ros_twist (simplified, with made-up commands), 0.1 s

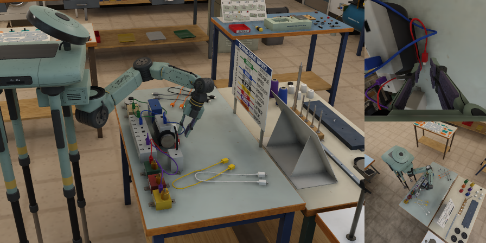R 635 -17 74, -36 3 -93, 93 -7 -36, 23. Base. Camera 375 -1684 1060, 13 86 -49, 99 -14 1

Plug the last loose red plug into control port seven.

twist: {linear: {x: -0.020, y: 0.019, z: -0.049}, angular: {x: 0.00, y: 0.00, z: 0.04}}
gripper: {position: 0.023}
cmd_vel: {linear: {x: 0.000, y: 0.000}, angular: {z: 0.00}}
